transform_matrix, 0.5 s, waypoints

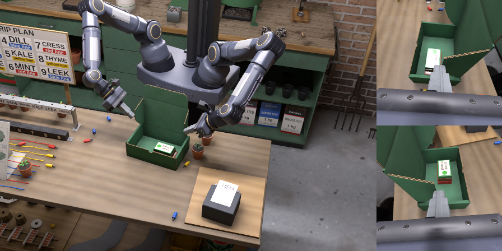R 502 -19 985, -9 76 -65, 99 11 0, 0. L 476 238 987, 8 -76 -64, -99 -10 0, 0. Base. Camera 1687 819 2160, -69 -33 -65, -46 89 4
right matrix: -0.071 0.993 -0.090 0.502 0.642 0.114 0.758 -0.019 0.763 -0.004 -0.646 0.985; gripper: 0.000
left matrix: 0.066 -0.995 0.080 0.476 -0.639 -0.103 -0.762 0.238 0.766 -0.001 -0.643 0.987; gripper: 0.000
base: 0.000 0.000 0.000

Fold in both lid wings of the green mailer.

right matrix: -0.071 0.993 -0.091 0.447 0.643 0.115 0.757 -0.074 0.762 -0.005 -0.647 0.987; gripper: 0.055
left matrix: 0.067 -0.995 0.079 0.411 -0.638 -0.103 -0.763 0.279 0.767 0.000 -0.642 0.987; gripper: 0.055
